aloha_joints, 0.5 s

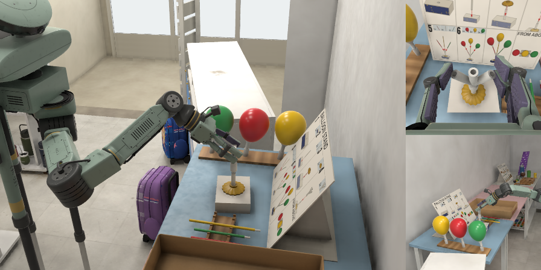R joints 57 89 -70 122 -122 75 53, 811 55 192, 78 17 -60, 21 -98 0, 69. Torso joints 619. Base. Camera 1059 -1065 877, -26 84 -48, 96 29 -2
[0.995, 1.553, -1.215, 2.125, -2.130, 1.302, 0.931, 0.57, 0.619, 0.000, 0.000, 0.000]

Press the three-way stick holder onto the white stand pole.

[0.998, 1.536, -1.239, 2.132, -2.156, 1.293, 0.936, 0.49, 0.619, 0.000, 0.000, 0.000]
